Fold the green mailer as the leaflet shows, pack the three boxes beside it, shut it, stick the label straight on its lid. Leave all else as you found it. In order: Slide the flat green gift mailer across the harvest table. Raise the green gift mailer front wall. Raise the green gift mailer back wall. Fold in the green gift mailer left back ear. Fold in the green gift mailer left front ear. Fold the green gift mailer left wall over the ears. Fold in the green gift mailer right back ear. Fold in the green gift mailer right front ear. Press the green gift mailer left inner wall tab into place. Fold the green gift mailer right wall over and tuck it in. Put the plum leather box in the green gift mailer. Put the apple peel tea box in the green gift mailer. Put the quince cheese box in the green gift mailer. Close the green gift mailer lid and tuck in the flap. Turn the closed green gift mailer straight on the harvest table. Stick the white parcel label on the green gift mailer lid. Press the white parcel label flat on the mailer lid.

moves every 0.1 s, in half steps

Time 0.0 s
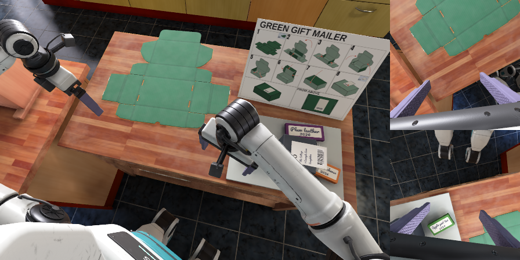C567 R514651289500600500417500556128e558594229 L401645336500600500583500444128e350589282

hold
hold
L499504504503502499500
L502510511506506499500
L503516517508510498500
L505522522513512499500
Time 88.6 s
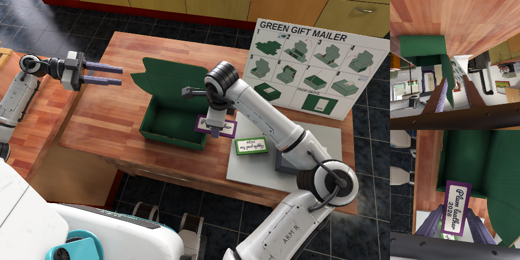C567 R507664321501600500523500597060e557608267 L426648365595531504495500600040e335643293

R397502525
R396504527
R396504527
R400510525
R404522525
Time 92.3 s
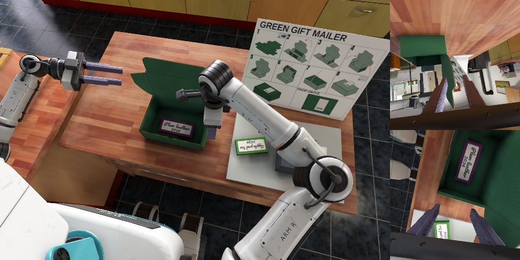C567 R509663321500600501508499600079e557608267 L426649365595531504495500600040e335643293

R598500471498488499500
R600500472498488499504
R600504472500488500500
R597510473500488500500e540504436
R586528475498488499500
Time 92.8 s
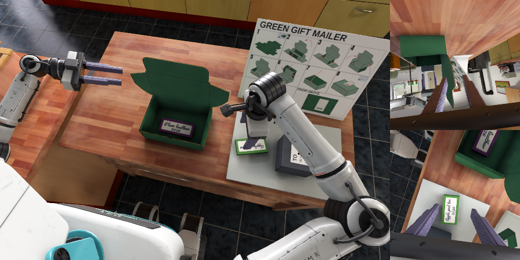C567 R535665313500600501496499600083e571611249 L426648365595531504495500600040e335643293

R570542481498488499500
R541534489498492499500
R515512496501498498503
R500500500501500498500
hold
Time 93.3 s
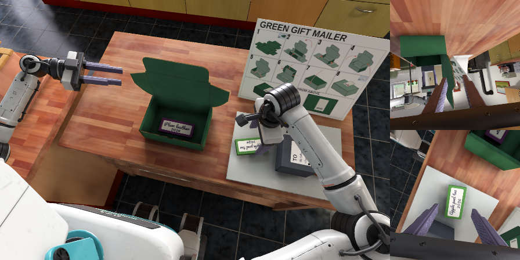C567 R543670311500600500492500600086e574613243 L426649365595531504495500600040e335643293

hold
hold
hold
R497530501500500500497
R499562502500500500496
R501576498
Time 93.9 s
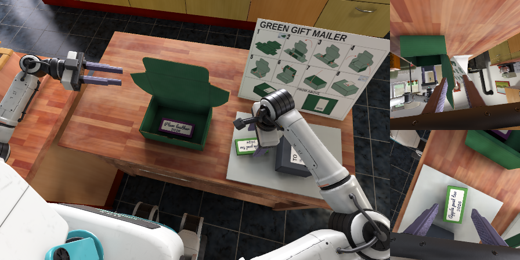C567 R543679311500600500492500600086e574616243 L426649365595531504495500600040e335643293

R501572498
R500554500
R500534500500500500497
R500516500
R500504500500500500497
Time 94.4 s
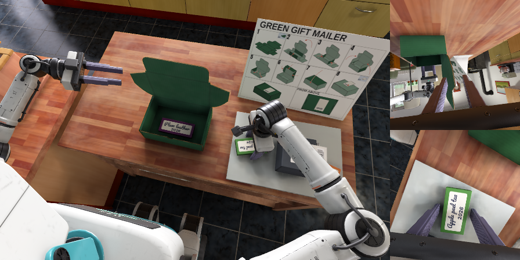C567 R543690311500600500492500600076e574620243 L426649365595531504495500600040e335643293

hold
R500500500500500500497
R500500500
R500500500500500500497
hold
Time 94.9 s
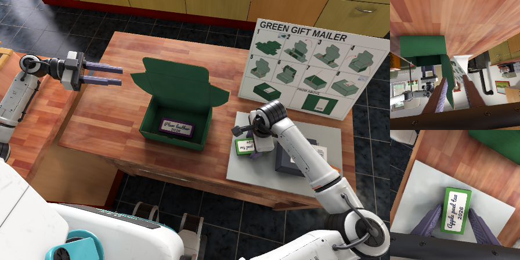C567 R543690311500600500492500600070e574620243 L426649365595531504495500600040e335643293

R500500500500500500497
hold
R500500500500500500497
hold
R500500500500500500497
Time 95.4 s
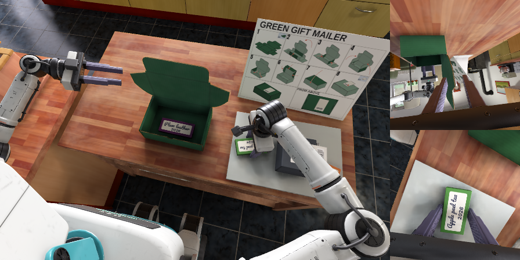C567 R543690311500600500492500600061e574620243 L426649365595531504495500600040e335643293

hold
R500500500500500500497
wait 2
R500454500
R500410500
R500392500500502500500e498458503
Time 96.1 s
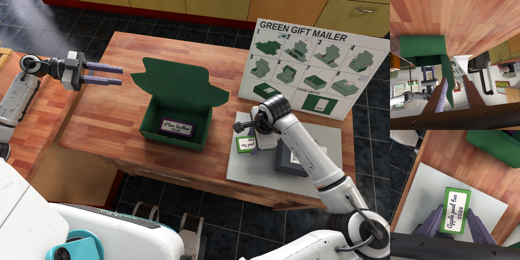C567 R543680311500600500492500600060e574617243 L426649365595531504495500600040e335643293

R494400501500504500500
R476426508500516500500
R451458516500528500500
R431484521500532500500
R420498524500532500500
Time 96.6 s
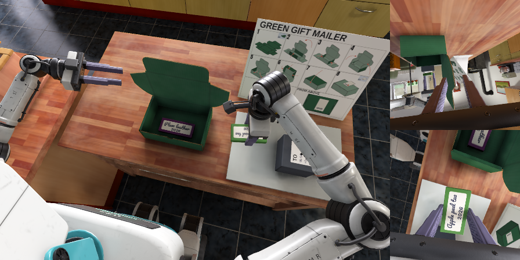C567 R533663314500600500510500600060e570610250 L426649365595531504495500600040e335643293

R409504526499526502500
R402504529499518502500
R399502529500510500500e449490562
R397502528e444488559
R397504528
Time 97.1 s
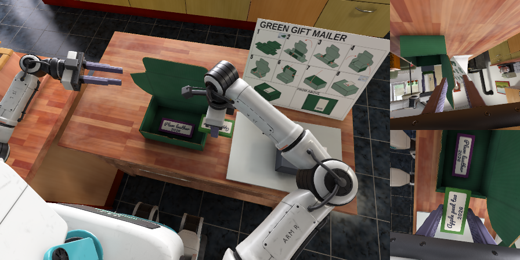C567 R507664321500600500525500597060e557608268 L426649365595531504495500600040e335643293

R399504526
R399502526
R399506526502500501500
R400516528
R411526525
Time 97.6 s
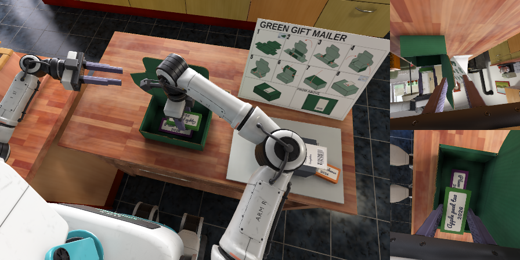C567 R479666329501600499525500597060e536608282 L426649365595531504495500600040e335643293

R448518513
R483506503
hold
hold
hold
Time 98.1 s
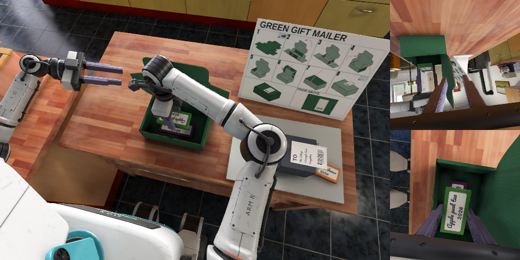C567 R472668331500600500525500597060e531609285 L426649365595531504495500600040e335643293

hold
R502528501
R502558501
R502572501
R500566500
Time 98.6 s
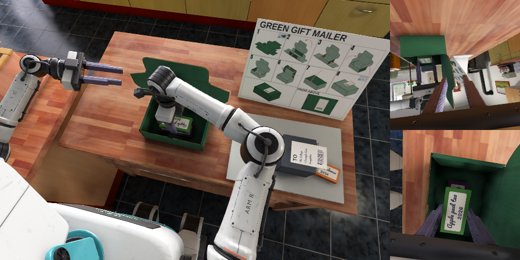C567 R472681331500600500525500597060e531614285 L426649365595531504495500600040e335643293

R498552499
R500536500
R500520500
R500510500500500500513
hold
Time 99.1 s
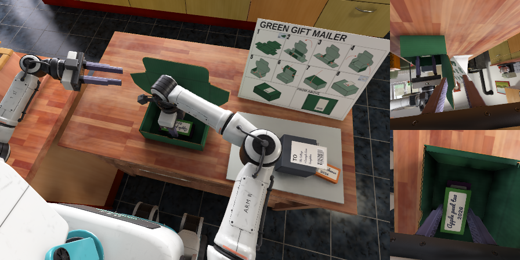C567 R472688331500600500525500597060e531618285 L426649365595531504495500600040e335643293

hold
hold
R500498500
hold
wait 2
R500454500
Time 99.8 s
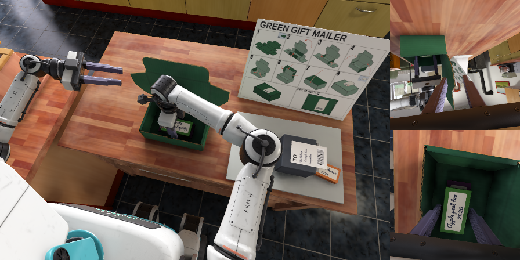C567 R472687331500600500525500597073e531618285 L426649365595531504495500600040e335643293

R500410500
R504394498
R515406496
R549438487500502500500
R585474477500504500500
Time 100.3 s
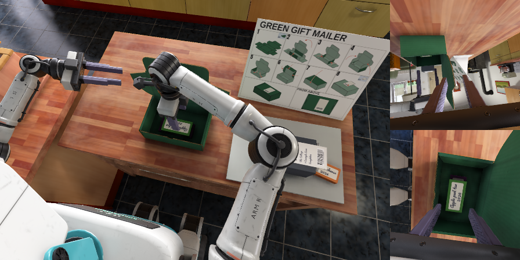C567 R479664329500600501525499597073e535607283 L426649365595531504495500600040e335643293

R603494472499504502500
R603498472497504501503
R601498474498506499500e571498447
R601498474
R603498472498504499500
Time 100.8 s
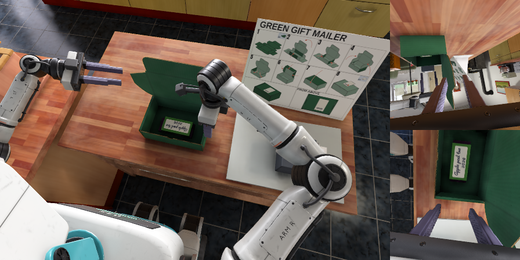C567 R508663321500600500529500596076e556608268 L426649365595531504495500600040e335643293

R601498471498506499500
R600500468498506499500
R600500468500504500500
R600500468500504500500
R599500467498506499500
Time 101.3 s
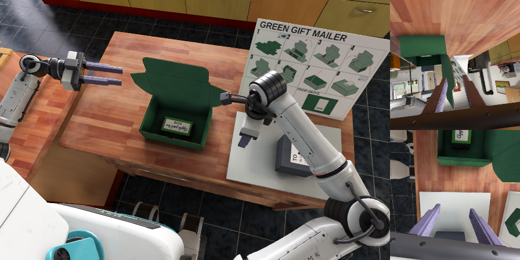C567 R535663312499600500534500594076e571610249 L426649365595531504495500600040e335643293

R600500465499506497503
R600500465499504497500
R600502465500504500500e522498438
R599502467500506500500
R599500467
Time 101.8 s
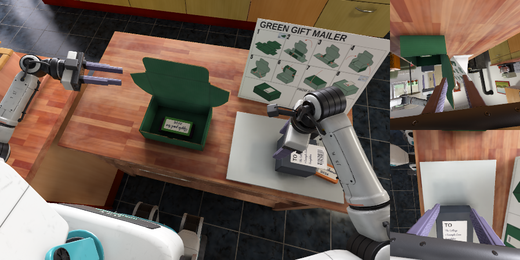C567 R563663302499600501539500592079e578611232 L426648365595531504495500600040e335643293

R600500465498504499500
R601500466498506499500
R600500465499506497500
R600502465499506497500
R599504467500504500503
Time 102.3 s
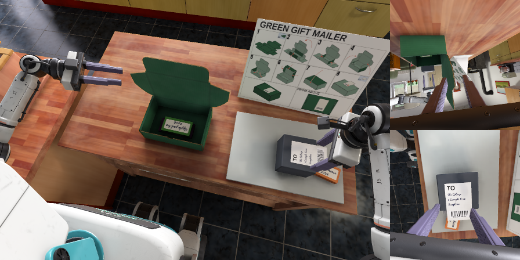C567 R590663293499600500543500590079e580613221 L426649365595531504495500600040e335643293

R593518468500504500500
R581530472499506497500
R547522483
R515508496
hold
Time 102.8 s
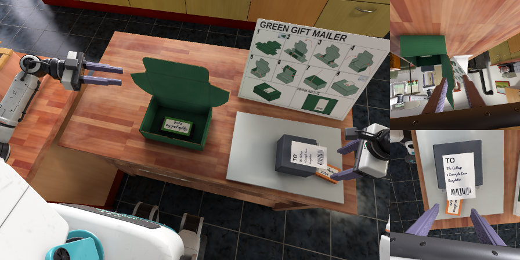C567 R604668288500600500545500589082e580615218 L426649365595531504495500600040e335643293

R499500502
hold
hold
R500536500500500500497
R499572497500500500496
R499586497
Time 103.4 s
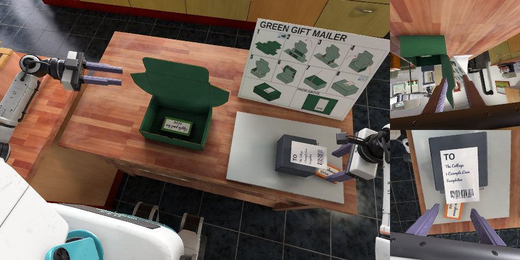C567 R604678287500600499545501589078e580616217 L426649365595531504495500600040e335643293

R499580497
R501560498502500501497
R501536498
R500516500500500500497
hold
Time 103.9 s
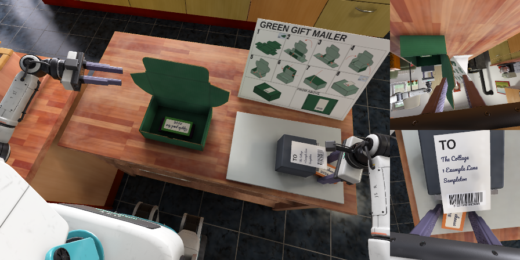C567 R604690287500600500545500589072e580619216 L426649365595531504495500600040e335643293

R500500500501500498497
hold
R500500500500500500497
hold
R500500500500500500497
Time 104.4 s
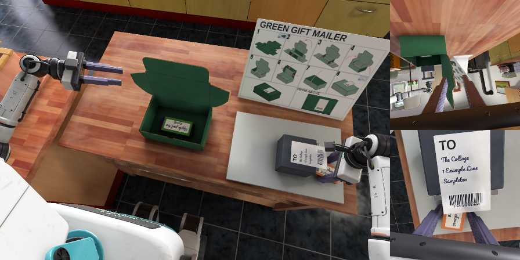C567 R604690287500600500545500589063e580619216 L426649365595531504495500600040e335643293

hold
R500500500500500500497
hold
R500500500500500500497
hold
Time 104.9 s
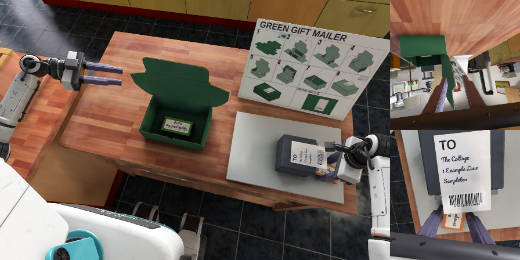C567 R604690287500600500545500589057e580619216 L426649365595531504495500600040e335643293

R500500500500500500497
hold
hold
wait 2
R527484496
R550468490
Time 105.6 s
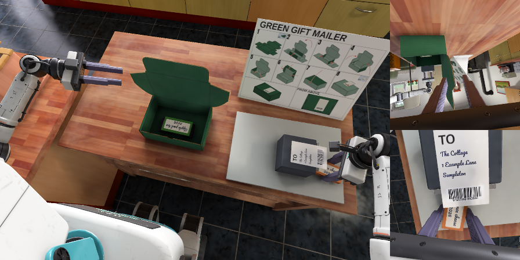C567 R608687286500600500545500589054e580619216 L426649365595531504495500600040e335643293

R554450488e501484510
R543434490
R521414497
R498406503
R462424513500498500500
